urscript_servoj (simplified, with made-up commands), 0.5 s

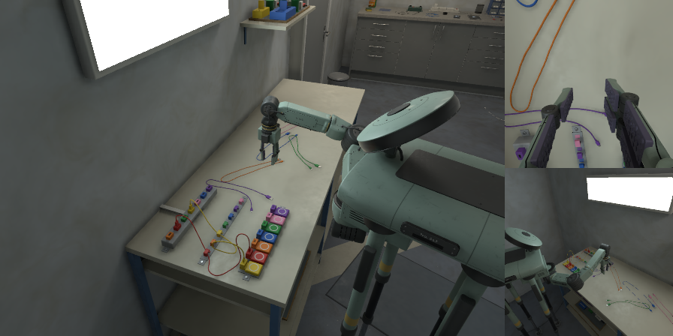R joints 69 110 -75 92 -69 104 106, 697 -164 987, 0 0 -100, -98 -21 0, 43. Torso joints 585. Base. Camera -64 833 1810, 53 -62 -57, -76 -65 -1
servoj([1.2078, 1.9220, -1.3032, 1.6123, -1.1968, 1.8069, 1.8555])
rq_move(164)
set_torso([0.585])
set_base([0.000, 0.000, 0.0000])

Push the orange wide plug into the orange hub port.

servoj([1.1312, 1.8873, -1.4373, 1.2541, -1.3093, 1.7865, 1.9433])
